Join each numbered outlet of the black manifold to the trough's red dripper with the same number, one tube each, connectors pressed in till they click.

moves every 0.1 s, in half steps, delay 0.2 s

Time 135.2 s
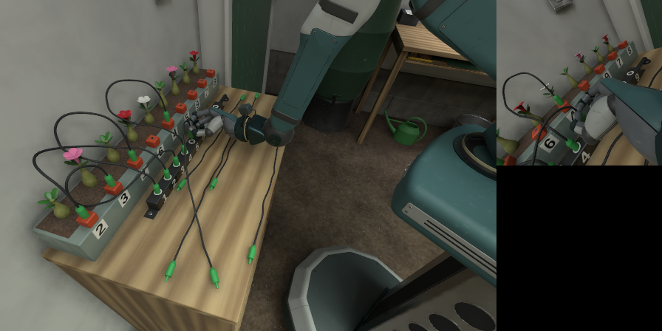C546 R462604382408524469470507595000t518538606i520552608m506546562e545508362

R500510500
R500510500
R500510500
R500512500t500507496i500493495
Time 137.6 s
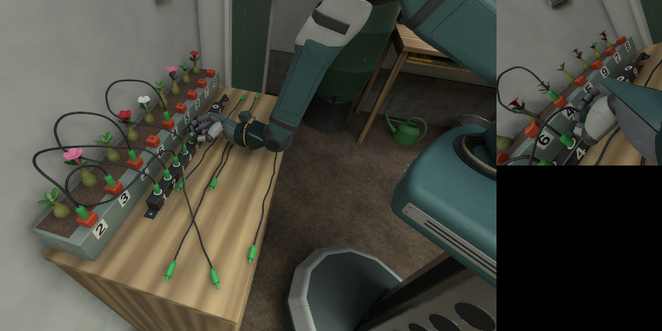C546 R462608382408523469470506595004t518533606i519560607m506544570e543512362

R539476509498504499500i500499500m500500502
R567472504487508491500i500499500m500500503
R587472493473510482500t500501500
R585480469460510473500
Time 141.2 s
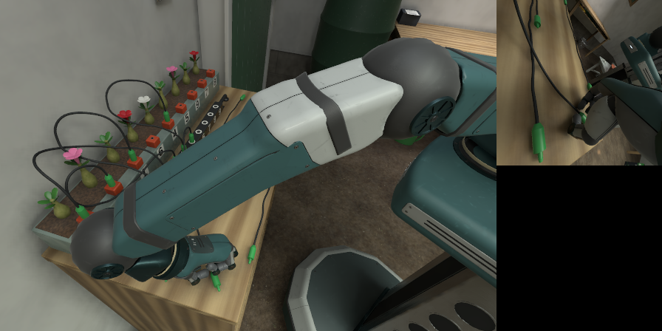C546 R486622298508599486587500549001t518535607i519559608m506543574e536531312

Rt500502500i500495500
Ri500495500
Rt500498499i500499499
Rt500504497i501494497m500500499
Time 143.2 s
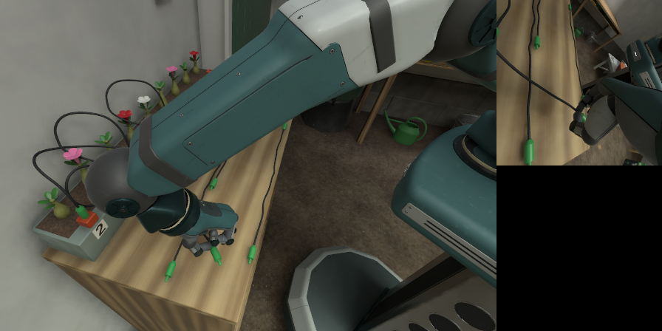C546 R486607310491596473583522550000t518537606i520552607m507544563e544504322

R512452608485486555500t501511494i501490493
R510454609493486557500t501512493i501488492
R508458609500484558500
R507464612508484558500t501511494i502489493
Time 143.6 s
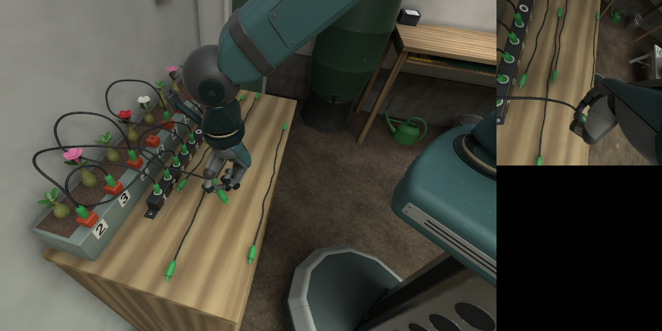C546 R486596333458581460561558554000t518538606i519552607m507545563e563482336

R508470615514484558500t501508496i502492495m500500501
R506474618522486556500t500506498i501495497m500500502
R505478620530486554500t500503499i501497499m500499504
R505482622538488553500t500504498i501496498m500499504
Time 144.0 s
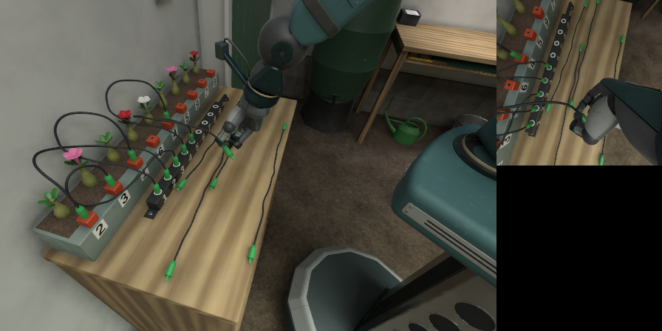C546 R487588356433562460527571565000t518538606i519552608m507544564e577473344

R505484620543490551500
R500486617548492546500t501506497i501494496m500500502
R490490610554494542500
R460496590555490538500t501507497i501493496
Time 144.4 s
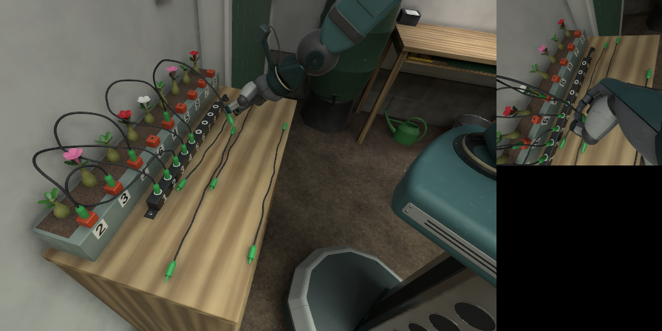C546 R486583380416546470498552585000t518537606i520552608m507543567e578474351

R426500568554488534500t500506498i500494497
R399504551553486532500t500504498i500496498
R390508539551486531500m500500501
R397514531541490525500i501495497
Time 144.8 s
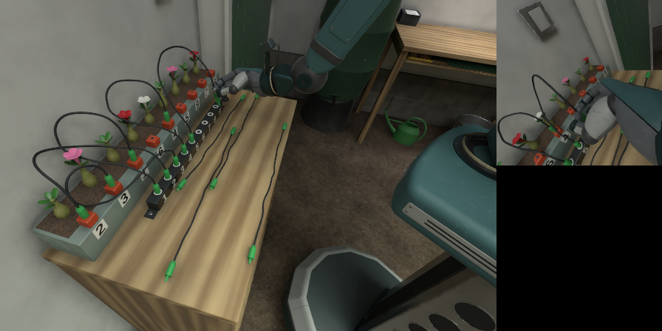C546 R473582395409534477481513597000t518538607i519552608m507544568e564485361

R412522526529494518500t500505497
R431528519517496510500t500506497i501494496
R450530514
R471522509t501507497i502493496m500500499
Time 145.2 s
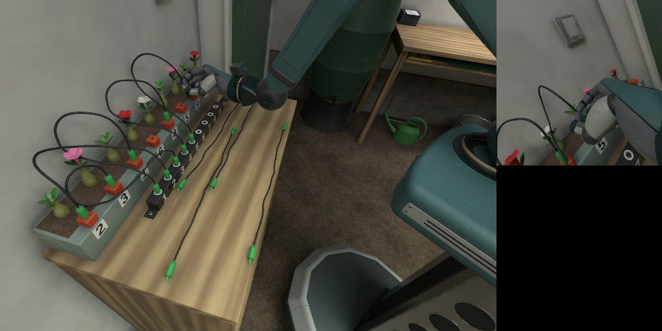C546 R454584400406526479475488596000t518537606i519552608m507544569e551501366

Rt501508496i502492495
Rm500500497
Rt500507497i499493496m500500497
Ri497494496m500500497
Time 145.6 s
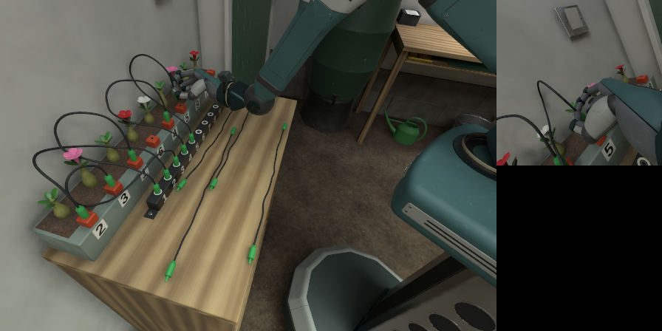C546 R451587401406526479475487596000t519538606i523551608m507544568e549505366

Rm500501497
Rt500507496
Rt500506497
R500500500498500500500t501507497
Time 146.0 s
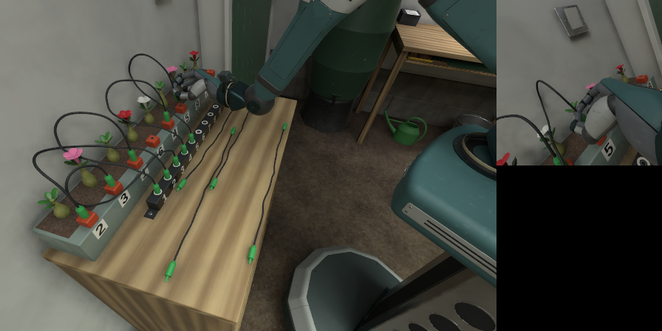C546 R451587401406526479475487596000t518538607i519552608m507544564e549505366

R504500501490502502500t501507496
R511502503481504505500
R512504507477506506500
R510506508477504506500
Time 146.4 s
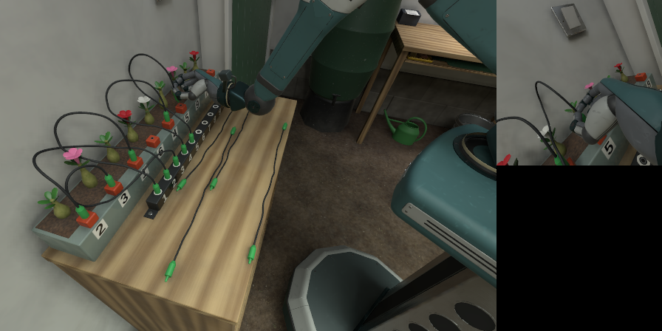C546 R451587401405523478476494597000t518538607i519552608m507545563e549504367

R505506505484504504500
R502506501
R500506500500500500500t500504498i501495497
R500508500m500500502
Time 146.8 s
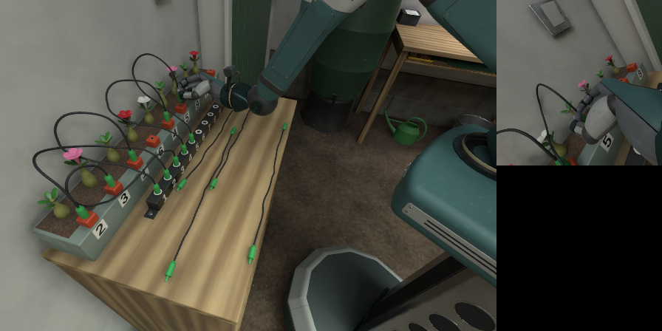C546 R453588402404518478479504598000t518538607i519552608m507545563e550504367

R500510500
R500510500
R500510500t501506497i501494496
R500512500
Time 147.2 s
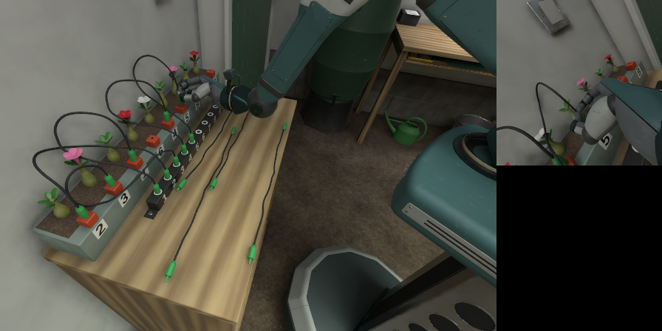C546 R453590402404518478479504598000t518537607i519552608m507545565e549506367

Rt501507497i502493496
R502512500t501508496i502493495
Ri501492495
Rt499506497i498494496m500500501
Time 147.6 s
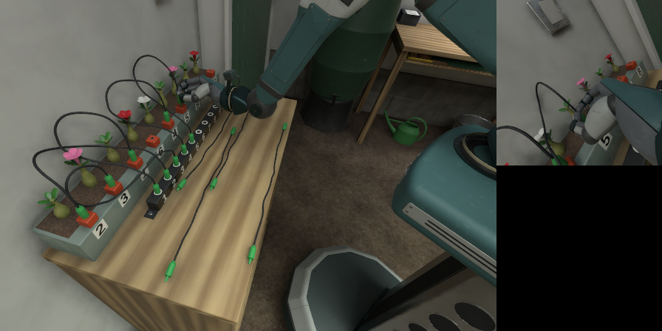C546 R453590402404518478479504598000t519538606i522551608m507545565e548506368

Rt498504498i496497498m500499502
Rm500499503
Ri500495497m500499503
R502510500t500505498i501494497
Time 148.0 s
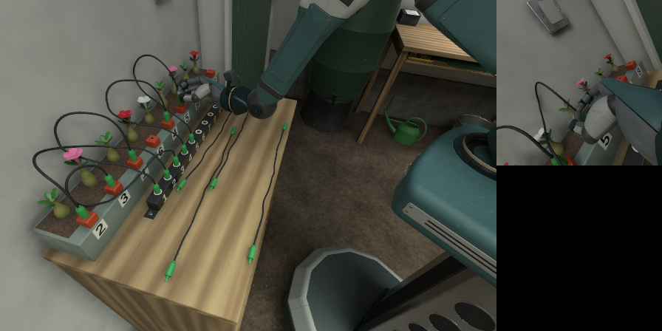C546 R453590402404518478479503598000t518538606i519552608m507544567e548506367

R502498500t500506497i501494496
R502486500i501493496
R500480498505498497500
R497482497510498491500t500507496m500501499
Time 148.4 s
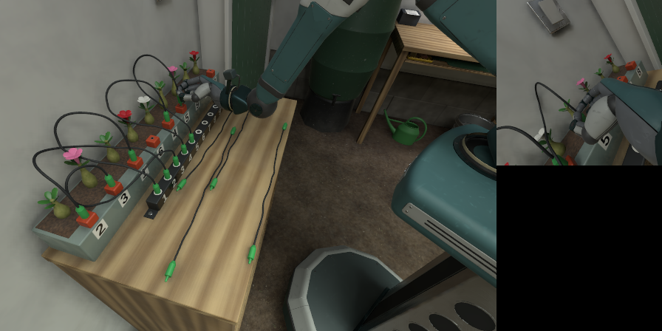C546 R453589402404518478479504598000t518538606i519552608m507543569e549505367

R497490497512496489500m500500497
R495496497513496486500
R495496495515496486500m500500497
R495496495515494486500m500500497
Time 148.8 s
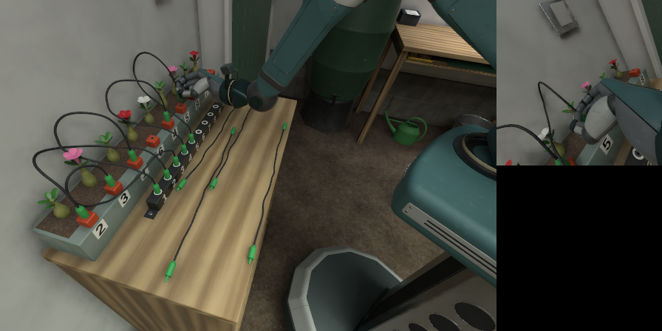C546 R452587402406527478477498597000t518538606i519552608m507544567e551502366

R497496495513496486500m500501498
R495496497512496489500m500501498
R498498499508496492500
hold
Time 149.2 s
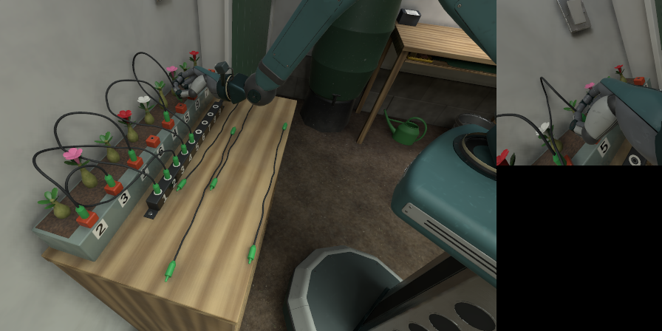C546 R451587401410538478473490596000t518538606i519552608m507544564e552500365

hold
R502500501497502511500
R505502505493504522500
R506504507491504529500
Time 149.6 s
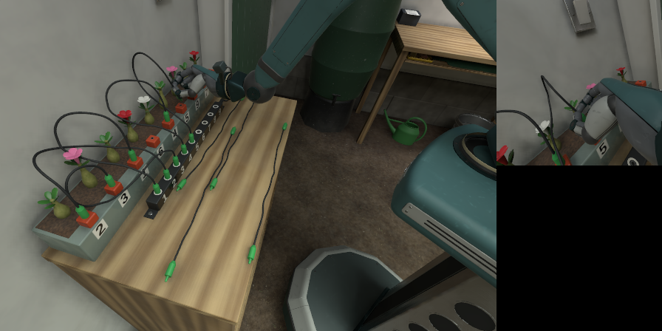C546 R451587401410537478473489596000t518538606i519552608m507545563e552500365

R505506505491504529500
R505508505491504529500
R507510504490502527500
R505510503
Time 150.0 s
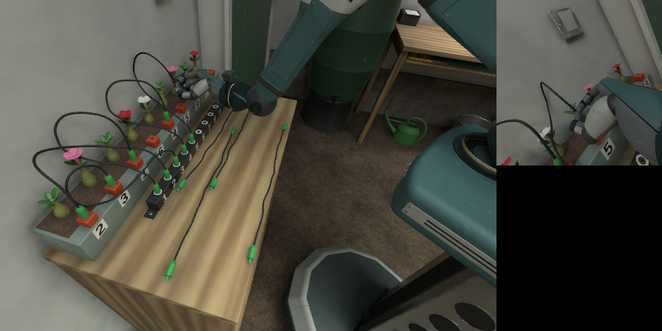C546 R452587402404517479477491597000t518538606i519552608m507545563e548507367

R502508501498500507500
R500506502
R500508500
R500510500
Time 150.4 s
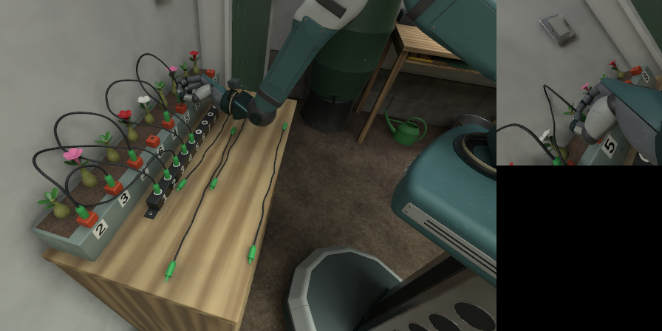C546 R453588402403509479479492597000t518538606i519552608m507545563e546511369

R500510500
R500510500
R502512500
Rt500509496i502491495
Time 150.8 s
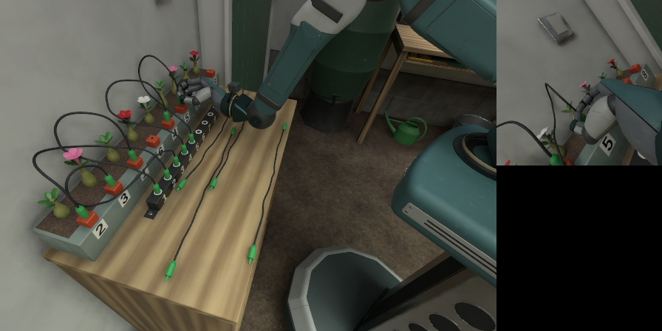C546 R453590402403508479479492597000t518538606i519552608m507545563e546512369

Rt500510495i502490494
Rt501511494i503489493
Rt501513493i503488492
Rt501514492i503487491
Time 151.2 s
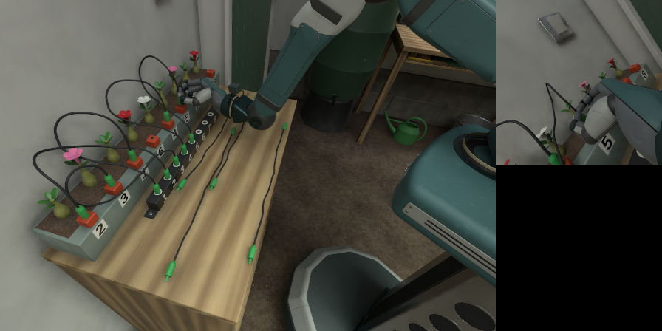C546 R453590402402508479479491597000t518538606i519552608m507545563e545513369

R500508500t501515491i503486490
R500514500
R500520500
R500526500t501514492
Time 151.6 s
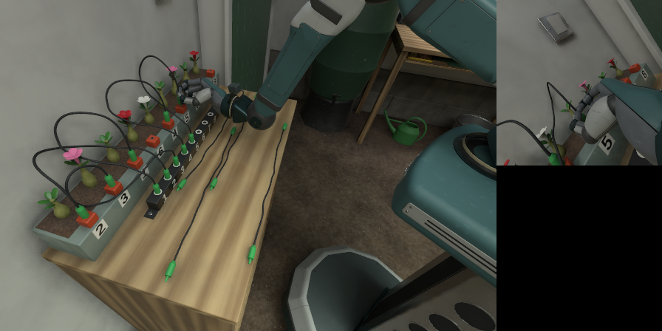C546 R453591402402508479479491597000t518539606i519552608m507545563e545513369

R500528500t501511494i502489493
R500528500t500508496i501491495m500500501
hold
Rm500500502
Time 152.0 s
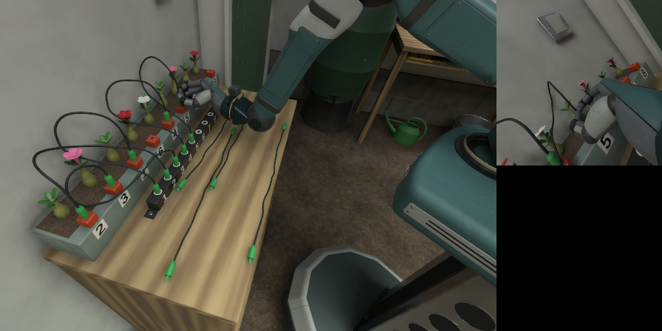C546 R453592402402508479479491597000t519538606i520552608m507545563e545515369

Rt499506497i499493496m500500502
Rt498504498i498496497m500499503
R500514500m500499503
R500508502t499501499i500498498m500499504
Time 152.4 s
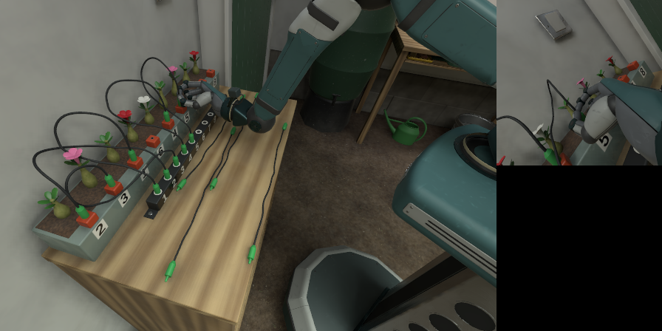C546 R453593402402508479479491597000t519538606i520552609m507544566e545515369

R500502502500500500500t498497500i499505499m500500505
R500500502t499494500i499509499m499500506
Rt498494500i498510499
Ri499506500
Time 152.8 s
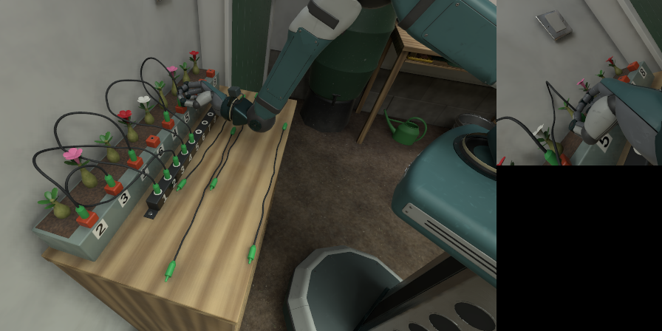C546 R453593402402508480479491597000t519535606i519556608m507543571e545514369

R502498501m500500501
R519488504500502500500
R540476505502504500500t500501500
R568468500508504492500
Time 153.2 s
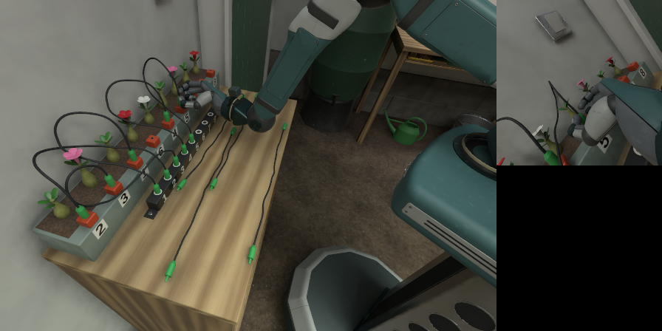C546 R454592403402508480479491597006t517531606i518562607m506543574e545513370

R588470491514506482500
R604478479522504470500
R610488469528502462500
R598494472534498455500
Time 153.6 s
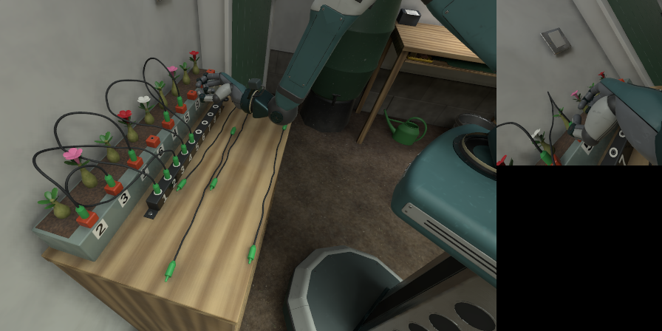C546 R471586402404522485481484597005t517532606i518562607m506543574e554499369

R578498481537494448500
R546504493538490443500
R518508506538486443500
R503512514538482445500
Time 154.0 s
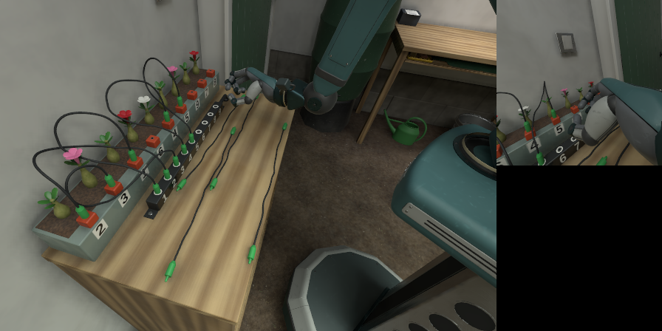C546 R488587398418557492470468590005t517532606i518562607m506543574e566485364

R500512516536478446500
R500516516534476446500
R500520516530472447500
R500526516530470447500
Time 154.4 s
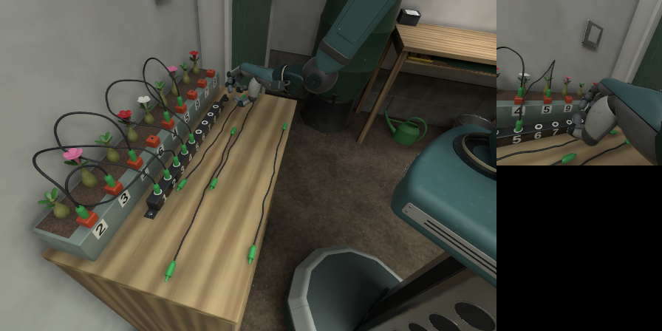C546 R490591402446584501443463574005t517532606i518562607m506543574e572481362

R500532516528466448500
R501538514527464450500
R501542514525460453500
R501544514524458453500
